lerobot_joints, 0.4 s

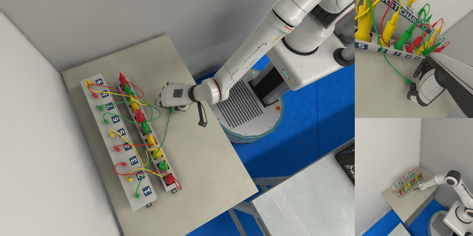R joints -9 42 107 107 -35 -54, 668 -6 28, -5 -10 -99, 81 -59 1, 8, tips 24 46 154, 25 88 157, 9 62 105, -14 57 94, -31 55 84. Torso joints 580. Base. Camera 849 273 891, -20 -25 -95, -89 45 7
{"j1.pos": -9.1, "j2.pos": 42.5, "j3.pos": 107.5, "j4.pos": 107.3, "j5.pos": -34.9, "j6.pos": -54.4, "grip.pos": 6, "thumb_x.pos": 24.1, "thumb_y.pos": 45.6, "thumb_z.pos": 154.1, "index_x.pos": 24.8, "index_y.pos": 88.1, "index_z.pos": 156.7, "middle_x.pos": 9.3, "middle_y.pos": 61.8, "middle_z.pos": 104.7, "ring_x.pos": -13.9, "ring_y.pos": 57.1, "ring_z.pos": 93.6, "little_x.pos": -30.6, "little_y.pos": 55.1, "little_z.pos": 84.4, "t1.pos": 579.7, "forward.pos": 0.0, "left.pos": 0.0, "turn_left.pos": 0.0}

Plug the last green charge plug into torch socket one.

{"j1.pos": -9.2, "j2.pos": 46.6, "j3.pos": 105.9, "j4.pos": 102.8, "j5.pos": -34.6, "j6.pos": -49.4, "grip.pos": 6, "thumb_x.pos": 24.2, "thumb_y.pos": 45.6, "thumb_z.pos": 154.1, "index_x.pos": 24.7, "index_y.pos": 88.1, "index_z.pos": 156.4, "middle_x.pos": 9.2, "middle_y.pos": 61.7, "middle_z.pos": 104.2, "ring_x.pos": -14.0, "ring_y.pos": 57.6, "ring_z.pos": 93.1, "little_x.pos": -29.9, "little_y.pos": 55.4, "little_z.pos": 83.7, "t1.pos": 579.8, "forward.pos": 0.0, "left.pos": 0.0, "turn_left.pos": 0.0}
